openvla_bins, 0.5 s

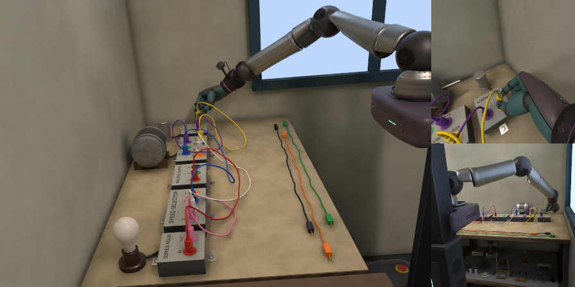R -62 -115 1508, -41 90 -15, -71 -21 68, 1, tips 15 36 124, 17 58 125, 7 45 63, -10 43 56, -22 42 51. Base. Camera 580, -8 -91 -40

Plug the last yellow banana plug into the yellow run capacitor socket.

128 135 130 128 128 128 0 128 128 128 128 128 128 128 128 128 128 128 128 128 128 128 128 128 128
